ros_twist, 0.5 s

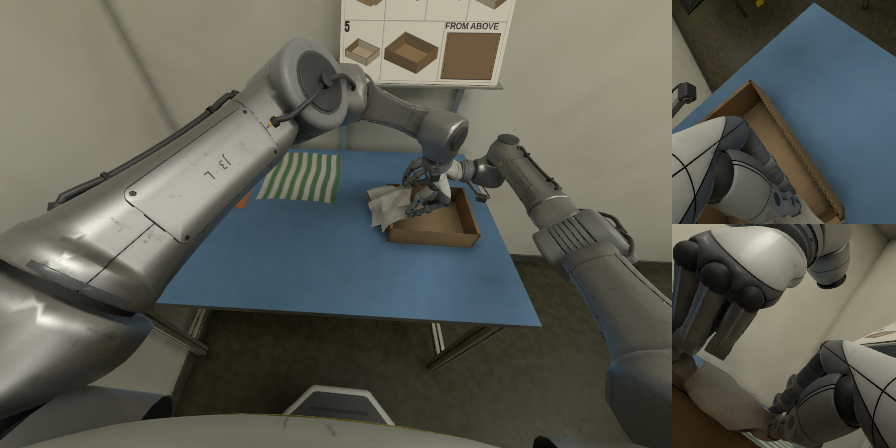R 733 -164 914, 5 76 -64, 0 64 77, 0, tips 17 42 136, 25 56 136, 6 55 137, -11 52 131. L 612 -166 911, 4 50 -86, 0 86 50, 0, tips 17 -42 136, 18 -57 136, 7 -48 68, -11 -47 60. Base. Head 5 50. Camera 134 4 1414, 64 6 -77, 9 -100 0

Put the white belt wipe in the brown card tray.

right_twist: {linear: {x: 0.001, y: -0.052, z: -0.026}, angular: {x: -0.18, y: -0.01, z: 0.00}}
right_gripper: {position: 0.000}
right_thumb: {thumb_x: 0.000, thumb_y: 0.000, thumb_z: 0.000}
right_index: {index_x: 0.000, index_y: 0.000, index_z: 0.000}
right_middle: {middle_x: 0.000, middle_y: 0.000, middle_z: 0.000}
right_ring: {ring_x: 0.000, ring_y: 0.000, ring_z: 0.000}
left_twist: {linear: {x: 0.000, y: -0.053, z: -0.026}, angular: {x: -0.15, y: 0.00, z: 0.00}}
left_gripper: {position: 0.000}
left_thumb: {thumb_x: 0.000, thumb_y: 0.000, thumb_z: 0.000}
left_index: {index_x: 0.000, index_y: 0.000, index_z: 0.000}
left_middle: {middle_x: 0.000, middle_y: 0.000, middle_z: 0.000}
left_ring: {ring_x: 0.000, ring_y: 0.000, ring_z: 0.000}
cmd_vel: {linear: {x: 0.000, y: 0.000}, angular: {z: 0.000}}
head: {pan: 0.00, tilt: 0.00}
